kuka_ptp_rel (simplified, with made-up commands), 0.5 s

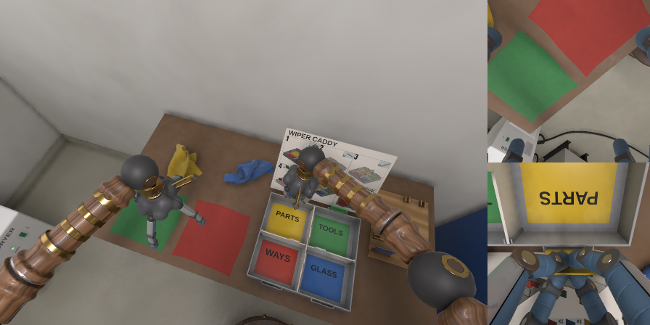R joints -10 65 -86 40 70 -73 6, 753 154 112, 1 0 -100, 70 71 0, 1, tips 0 -10 177, 10 0 177, -1 11 178, -11 1 178. L joints 95 69 -97 117 68 -94 114, 486 537 278, 0 0 -100, 2 -100 0, 195, tips 0 110 179, 110 0 179, 0 -110 179, -110 0 179. Torso joints 589. Base. Camera 315 229 1090, 45 15 -88, 32 -95 0

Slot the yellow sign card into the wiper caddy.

R: PTP_REL {A1 -2.47, A2 0.08, A3 0.50, A4 -4.14, A5 0.54, A6 -0.13, A7 -1.62}
R: GRIP(0.0)
